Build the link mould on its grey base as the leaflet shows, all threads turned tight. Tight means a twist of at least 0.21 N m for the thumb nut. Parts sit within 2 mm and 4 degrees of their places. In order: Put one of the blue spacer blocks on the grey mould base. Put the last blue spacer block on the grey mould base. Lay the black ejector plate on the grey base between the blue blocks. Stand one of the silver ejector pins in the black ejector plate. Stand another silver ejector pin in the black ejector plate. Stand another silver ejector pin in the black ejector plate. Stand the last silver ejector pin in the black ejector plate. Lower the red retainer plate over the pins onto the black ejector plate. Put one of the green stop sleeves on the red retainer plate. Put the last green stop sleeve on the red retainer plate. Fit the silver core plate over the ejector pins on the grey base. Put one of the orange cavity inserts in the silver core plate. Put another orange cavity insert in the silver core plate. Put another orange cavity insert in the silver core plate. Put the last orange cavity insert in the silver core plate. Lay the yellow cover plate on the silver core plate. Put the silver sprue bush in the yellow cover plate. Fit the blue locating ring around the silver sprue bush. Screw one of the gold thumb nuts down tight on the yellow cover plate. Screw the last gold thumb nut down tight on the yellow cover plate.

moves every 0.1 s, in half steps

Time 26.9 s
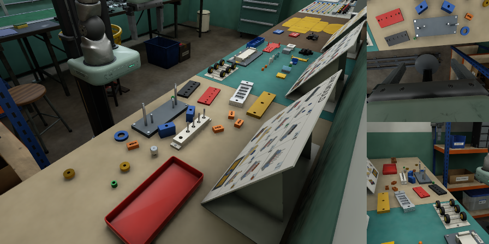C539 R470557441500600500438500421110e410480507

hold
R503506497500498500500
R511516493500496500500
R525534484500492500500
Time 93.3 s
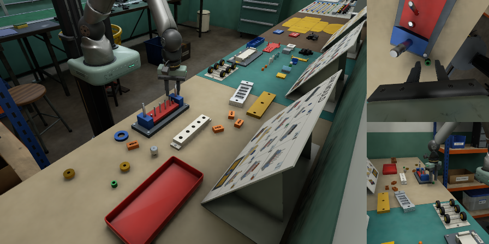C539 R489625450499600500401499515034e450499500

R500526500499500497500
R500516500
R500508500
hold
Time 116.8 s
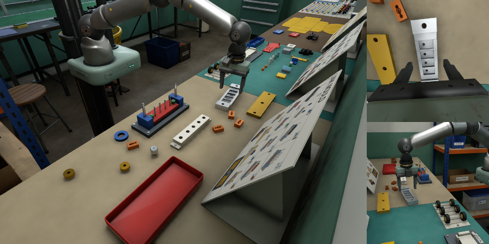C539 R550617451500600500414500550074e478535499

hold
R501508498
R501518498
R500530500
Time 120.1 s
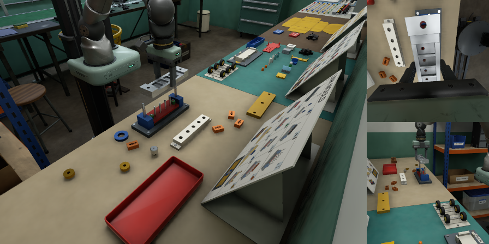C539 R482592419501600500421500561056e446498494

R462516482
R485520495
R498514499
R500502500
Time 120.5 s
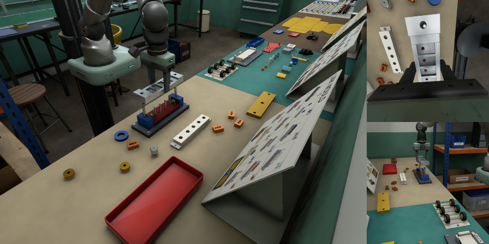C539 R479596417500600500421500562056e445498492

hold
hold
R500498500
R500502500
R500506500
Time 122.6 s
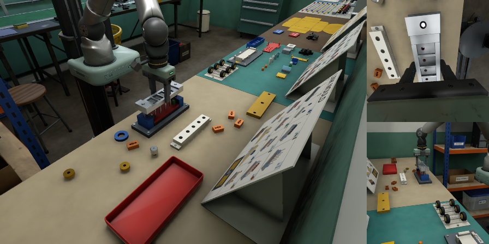C539 R479607418500600500422500562056e448502489

R500508500
R500508500
R500508500
R500508500
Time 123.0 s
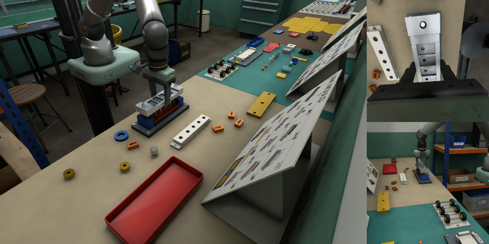C539 R479609418500600500421500562056e449503488

R500508500
R500508500
R500508500
R500508500
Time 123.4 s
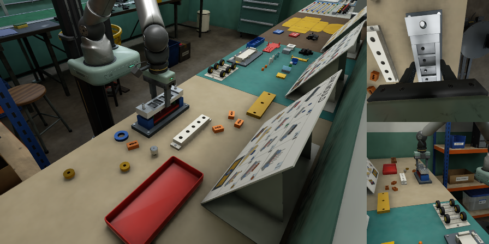C539 R479612418501600500421500562056e450504488

R500508500
R500508500
R500508500
R500504500
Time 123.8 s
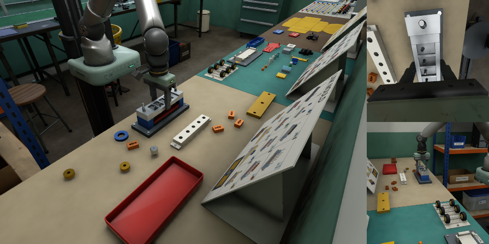C539 R479614418500600500421500562056e450505487

R500500500
hold
hold
R500504500500500500510
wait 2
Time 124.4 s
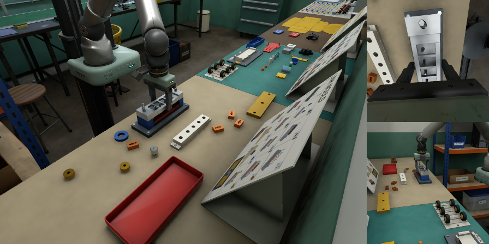C539 R479614418500600500421500562066e451505487

hold
R500494500
R500482500500498500500
R507466498500490500500
R520450492500472500500
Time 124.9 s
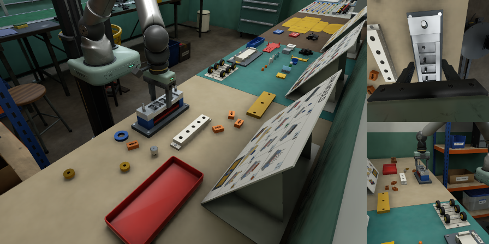C539 R480610417500600500419500559066e449503488

R540456485500460500500
R567480475500454500500e522526480
R586504470500454500500e539548469
R591518465500456500500
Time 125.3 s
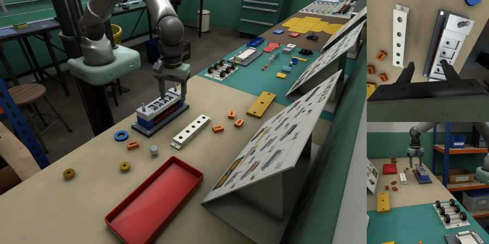C539 R493605413500600500405500530066e453508484

R590520465500458500488
R591522465500458500500
R591522467501460498500
R591522465499460497500
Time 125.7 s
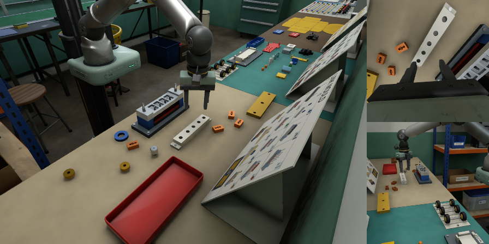C539 R513609405500600501400500498054e461525474

R584522467498460499500
R570522472500466500500
R554522479501472498500
R533524486499480497500
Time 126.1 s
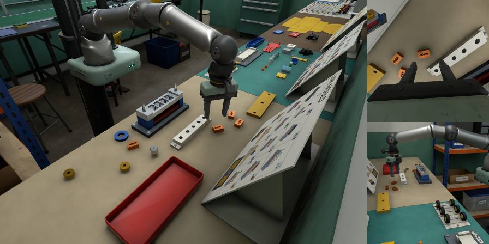C539 R529614399499600501404500472054e465549463

R515524495499488497500
R504512499
R501504498500498500500
hold
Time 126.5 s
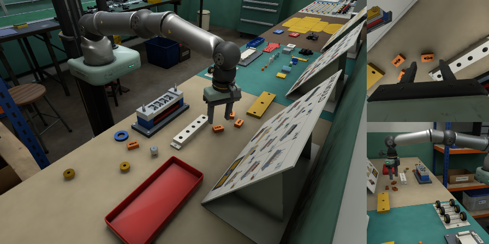C539 R531617399500600500406500466054e465555461

R500500500
hold
hold
R500506500
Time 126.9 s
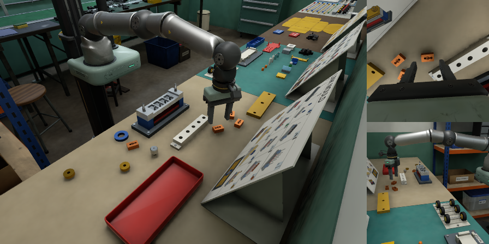C539 R531617399500600500406500466054e465554461

R500514500
R502524501
R502532501
R500530500
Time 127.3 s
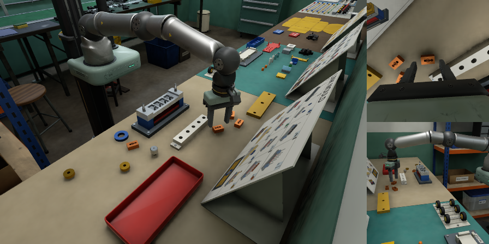C539 R531622399500600500406500466054e466556461

R500524500
R500514500
R500508500
hold
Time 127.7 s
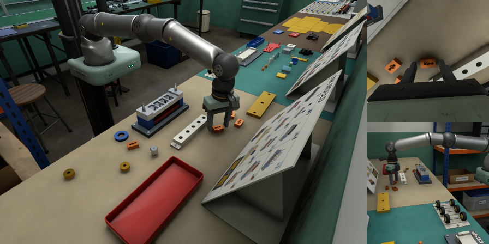C539 R531626399500600500406500466054e466557461

R500502500500502500460
R500500500500502500460
R500500500500500500460
R500498500500500500490
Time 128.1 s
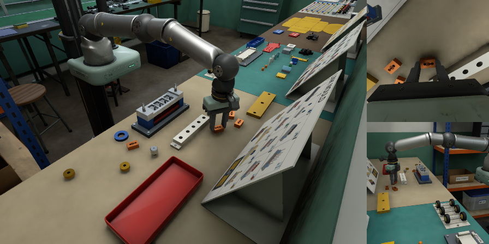C539 R531626399500600500406500467035e466558461

R500498500500500500490
R500488500500502500490
R497476501500506500500
R489454507498518499500
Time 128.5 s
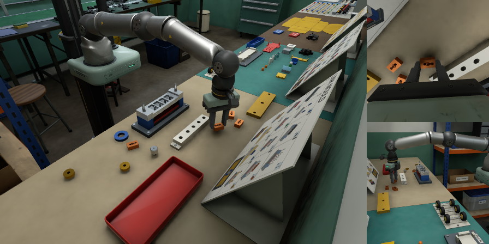C539 R530623399500600500404500471035e466556462

R480440514500532500500
R461440526500540500500
R442456536499542502500
R428462546499542502500
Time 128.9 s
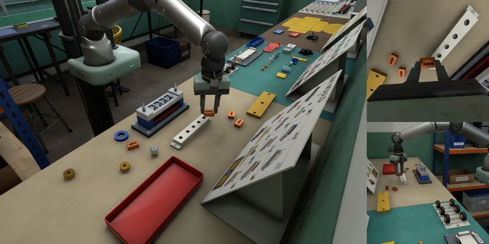C539 R520611406500600499400500501035e464533471

R422468550502542501500e476400566
R419472551502542501500
R419472551499542502500
R418472551499542502500
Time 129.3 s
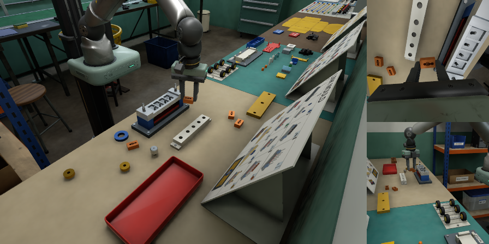C539 R503605416500600499405501532035e457512485

R419472551502542501500
R428478546502540501500
R436486541501536503500
R458500527501526503500
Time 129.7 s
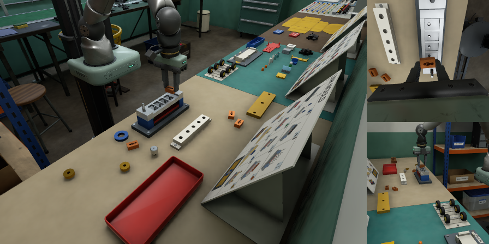C539 R487601426500600500418500558035e449500495

R481512510500516500500
R496514501500508500500
hold
R500500500
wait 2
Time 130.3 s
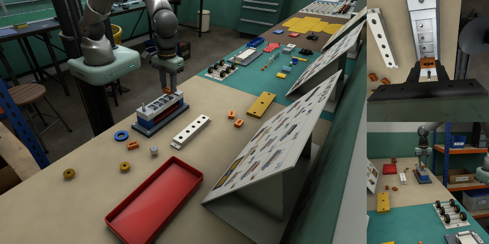C539 R486603427500600500422500562035e448499496

R500504500
R502508501
R502512501
R500512500500502500500
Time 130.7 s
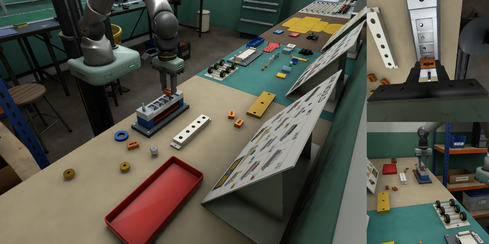C539 R486605427500600500422500562035e449500495

R500510500
R500508500
R500510500
R500510500
